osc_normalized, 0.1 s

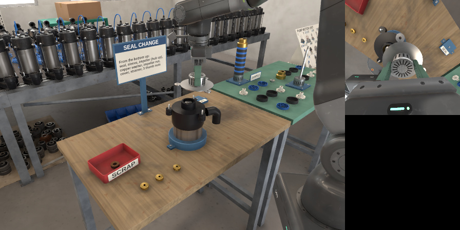R 436 -326 227, 0 0 -100, 10 -99 0, 58. Camera 400 492 534, 13 -86 -49, -99 -15 -1

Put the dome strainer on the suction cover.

[0.043, 0.086, -0.056, -0.002, -0.012, 0.092, 0.05]
